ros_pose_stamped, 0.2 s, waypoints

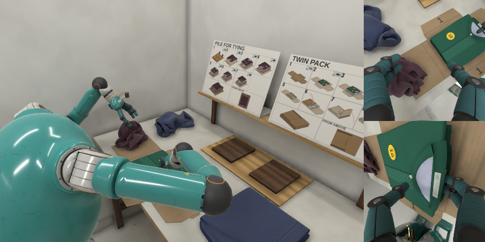R 401 -140 59, 10 55 -83, -10 -82 -56, 66, tips 0 -40 145, 12 45 147, -12 41 146. L 466 187 194, 39 -43 -81, -74 -67 0, 95, tips 0 57 146, 12 -56 147, -12 -55 147. Base. Camera -138 -763 757, 63 62 -47, 69 -72 -1
right_pose: {position: {x: 0.4011, y: -0.1401, z: 0.0589}, orientation: {x: -0.955, y: 0.064, z: -0.032, w: 0.289}}
right_gripper: {position: 0.0663}
right_thumb: {thumb_x: 0.0000, thumb_y: -0.0404, thumb_z: 0.1453}
right_index: {index_x: 0.0115, index_y: 0.0451, index_z: 0.1465}
right_middle: {middle_x: -0.0115, middle_y: 0.0409, middle_z: 0.1464}
left_pose: {position: {x: 0.4662, y: 0.1873, z: 0.1936}, orientation: {x: 0.871, y: -0.386, z: 0.278, w: 0.123}}
left_gripper: {position: 0.0948}
left_thumb: {thumb_x: 0.0000, thumb_y: 0.0566, thumb_z: 0.1457}
left_index: {index_x: 0.0115, index_y: -0.0555, index_z: 0.1467}
left_middle: {middle_x: -0.0115, middle_y: -0.0551, middle_z: 0.1467}
base: {forward: 0.0000, left: 0.0000, turn_left: 0.000}

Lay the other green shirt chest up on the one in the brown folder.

right_pose: {position: {x: 0.3984, y: -0.1547, z: 0.0600}, orientation: {x: -0.954, y: 0.064, z: -0.033, w: 0.289}}
right_gripper: {position: 0.0635}
right_thumb: {thumb_x: 0.0000, thumb_y: -0.0403, thumb_z: 0.1451}
right_index: {index_x: 0.0115, index_y: 0.0401, index_z: 0.1465}
right_middle: {middle_x: -0.0115, middle_y: 0.0388, middle_z: 0.1463}
left_pose: {position: {x: 0.4658, y: 0.1874, z: 0.1937}, orientation: {x: 0.871, y: -0.386, z: 0.279, w: 0.123}}
left_gripper: {position: 0.0952}
left_thumb: {thumb_x: 0.0000, thumb_y: 0.0562, thumb_z: 0.1456}
left_index: {index_x: 0.0115, index_y: -0.0554, index_z: 0.1467}
left_middle: {middle_x: -0.0115, middle_y: -0.0553, middle_z: 0.1467}
base: {forward: -0.0001, left: -0.0002, turn_left: 0.000}
